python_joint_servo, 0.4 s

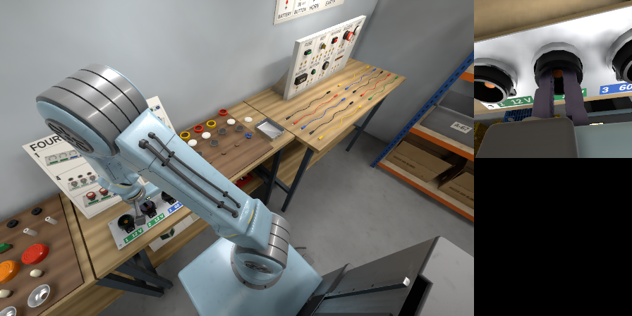R joints -33 35 -7 122 4 28 10, 435 196 833, 0 0 -100, 1 -100 0, 10. Torso joints 484. Base. Camera -2 135 1466, 49 -41 -77, -65 -76 0
arm.servo_j([-0.584, 0.605, -0.130, 2.136, 0.064, 0.481, 0.178])
arm.gripper.move(0.010)
torso.move(0.484)
base.move(0.000, 0.000, 0.000)

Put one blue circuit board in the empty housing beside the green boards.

arm.servo_j([-0.587, 0.606, -0.131, 2.134, 0.064, 0.483, 0.181])
arm.gripper.move(0.025)
